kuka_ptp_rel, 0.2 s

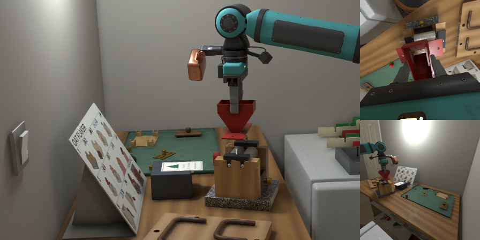R joints 21 -12 91 0 100 -8, 485 -167 250, 0 -1 -100, 22 97 -1, 51. Base. Camera 557 1390 616, 5 -97 -25, -100 -4 -5

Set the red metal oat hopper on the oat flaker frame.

PTP_REL {A1 -0.53, A2 -0.34, A3 1.36, A4 0.03, A5 -0.61, A6 0.72}
GRIP(42.4)
